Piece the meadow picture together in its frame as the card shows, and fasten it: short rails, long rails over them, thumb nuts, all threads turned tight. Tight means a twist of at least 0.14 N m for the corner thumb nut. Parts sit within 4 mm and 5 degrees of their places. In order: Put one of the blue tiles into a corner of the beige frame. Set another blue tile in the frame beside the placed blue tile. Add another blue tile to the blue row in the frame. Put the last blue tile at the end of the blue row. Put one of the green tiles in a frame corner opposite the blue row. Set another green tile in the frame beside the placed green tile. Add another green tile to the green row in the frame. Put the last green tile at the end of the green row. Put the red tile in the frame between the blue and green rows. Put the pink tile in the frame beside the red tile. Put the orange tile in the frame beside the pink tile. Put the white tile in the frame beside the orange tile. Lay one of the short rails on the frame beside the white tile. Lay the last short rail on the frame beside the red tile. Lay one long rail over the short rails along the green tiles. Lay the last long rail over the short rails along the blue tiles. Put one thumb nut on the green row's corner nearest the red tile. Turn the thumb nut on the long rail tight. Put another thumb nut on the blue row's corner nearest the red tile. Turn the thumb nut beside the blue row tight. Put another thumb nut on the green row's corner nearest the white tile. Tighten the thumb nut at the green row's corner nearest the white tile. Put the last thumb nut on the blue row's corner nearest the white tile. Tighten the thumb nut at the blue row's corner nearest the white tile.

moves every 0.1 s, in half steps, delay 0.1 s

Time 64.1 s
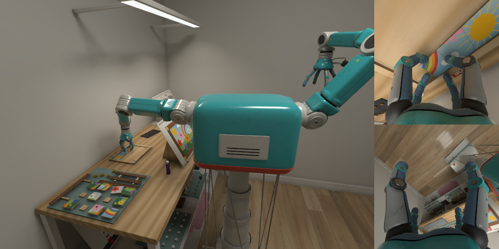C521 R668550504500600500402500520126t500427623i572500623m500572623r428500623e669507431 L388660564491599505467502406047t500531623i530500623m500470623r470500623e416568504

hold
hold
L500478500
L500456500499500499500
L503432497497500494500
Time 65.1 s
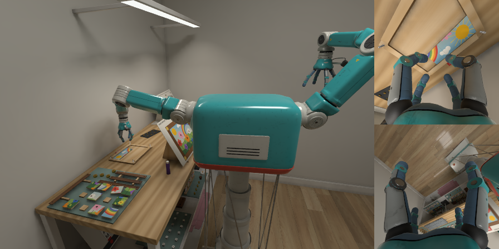C521 R668550504500600500402500520126t500427623i572500623m500572623r428500623e668507431 L391638559498600502467501405049t500531623i531500623m500469623r469500623e417552498

L517492471
L505496490
hold
hold
hold
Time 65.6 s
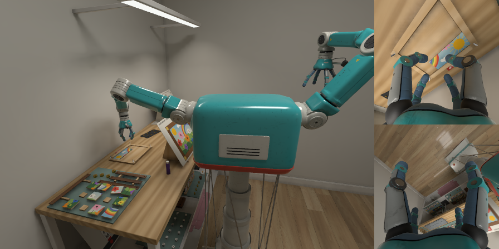C521 R668550504500600500402500520126t500427623i572500623m500572623r428500623e668507431 L395635553500600500467500405049t500531623i531500623m500469623r469500623e418545494

B494500505
B482500513
B470500523
L497494487 B460500532
R498496491 B451500541
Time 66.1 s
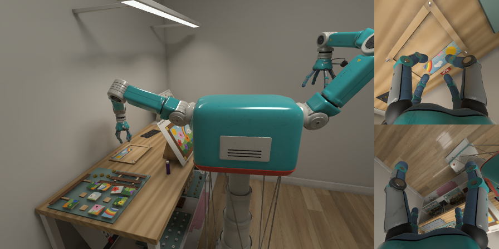C521 R665550501500600500402500517126t500427623i572500623m500572623r428500623e668507427 L391636541500600499470499404049t500531623i531500623m500469623r469500623e416545483

L499498498 B443500548
L499500498 B438500554
B436500558
B437500560
R498498501 B440500562
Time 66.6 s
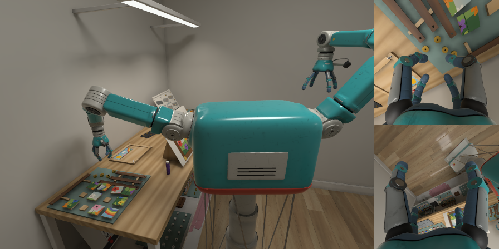C521 R655550483500600500400500504126t500427623i572500623m500572623r428500623e668507413 L377635486500600500484500401049t500531623i531500623m500469623r469500623e410545432

B445499560
R501498502 B453499554
B464500546
B475499537
L499500507 B488499525
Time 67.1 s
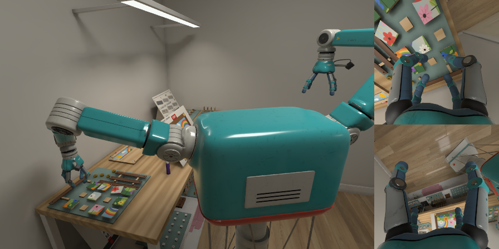C521 R645549469500600501401500490126t500427623i572500623m500572623r428500623e667507402 L370635433500600500498500400049t500531623i531500623m500469623r469500623e410545385

R500500504 L501498506
R503500503 L503498507
hold
hold
hold
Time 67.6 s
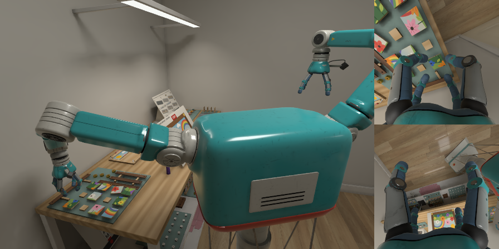C521 R641550472500600500401500485126t500427623i572500623m500572623r428500623e667507404 L368635424500600500502500400049t500531623i531500623m500469623r469500623e410545376

hold
hold
L508498499 B500500500
L519498494500502500500
L529496492500512500500
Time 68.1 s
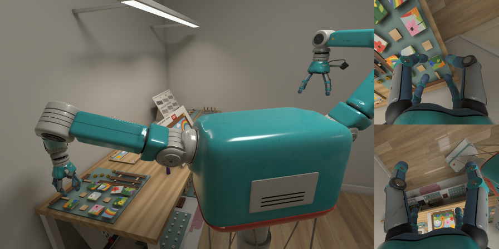C521 R641550471500600500401500485126t500427623i572500623m500572623r428500623e667507404 L369635423500600500502500400049t500531623i531500623m500469623r469500623e411545376

L536496494500526500500
L545498493500542500500
L553498492499554498500
L558498489499564498500
L560498489500574500500
